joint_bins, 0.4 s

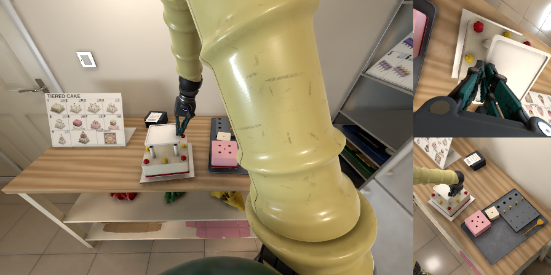R joints 154 -6 -22 117 44 -45 -20, 657 -311 198, 14 24 -96, 48 83 27, 6. Torso joints 555. Base. Head -37 38. Camera 119 -53 616, 62 -48 -62, -61 -80 0

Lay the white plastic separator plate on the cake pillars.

127 130 128 129 128 131 126 0 128 128 128 128 128 128
